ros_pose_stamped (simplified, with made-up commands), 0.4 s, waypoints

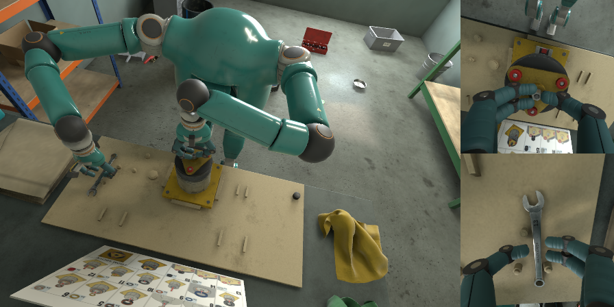R 460 -299 26, 0 -1 -100, 1 -100 1, 22, tips 0 -20 130, 12 19 131, -12 19 131. L 388 8 175, 0 0 -100, -20 98 0, 6, tips 0 13 130, 12 -9 130, -12 -11 130. Base. Camera 774 139 766, -59 -4 -81, -23 97 12
right_pose: {position: {x: 0.4600, y: -0.2994, z: 0.0262}, orientation: {x: 1.000, y: 0.005, z: 0.000, w: 0.004}}
right_gripper: {position: 0.0221}
right_thumb: {thumb_x: 0.0000, thumb_y: -0.0201, thumb_z: 0.1296}
right_index: {index_x: 0.0115, index_y: 0.0189, index_z: 0.1309}
right_middle: {middle_x: -0.0115, middle_y: 0.0193, middle_z: 0.1311}
left_pose: {position: {x: 0.3883, y: 0.0081, z: 0.1751}, orientation: {x: 0.100, y: -0.995, z: -0.002, w: 0.001}}
left_gripper: {position: 0.0062}
left_thumb: {thumb_x: 0.0000, thumb_y: 0.0134, thumb_z: 0.1296}
left_index: {index_x: 0.0115, index_y: -0.0086, index_z: 0.1305}
left_middle: {middle_x: -0.0115, middle_y: -0.0112, middle_z: 0.1301}
base: {forward: 0.0000, left: 0.0000, turn_left: 0.000}

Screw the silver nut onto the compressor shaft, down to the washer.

right_pose: {position: {x: 0.4602, y: -0.2991, z: 0.0117}, orientation: {x: 1.000, y: 0.005, z: 0.001, w: 0.004}}
right_gripper: {position: 0.0226}
right_thumb: {thumb_x: 0.0000, thumb_y: -0.0207, thumb_z: 0.1296}
right_index: {index_x: 0.0115, index_y: 0.0190, index_z: 0.1308}
right_middle: {middle_x: -0.0115, middle_y: 0.0194, middle_z: 0.1310}
left_pose: {position: {x: 0.3840, y: 0.0431, z: 0.1906}, orientation: {x: 0.185, y: -0.983, z: -0.001, w: 0.001}}
left_gripper: {position: 0.0290}
left_thumb: {thumb_x: 0.0000, thumb_y: 0.0241, thumb_z: 0.1302}
left_index: {index_x: 0.0115, index_y: -0.0218, index_z: 0.1305}
left_middle: {middle_x: -0.0115, middle_y: -0.0223, middle_z: 0.1301}
base: {forward: 0.0001, left: 0.0001, turn_left: 0.000}
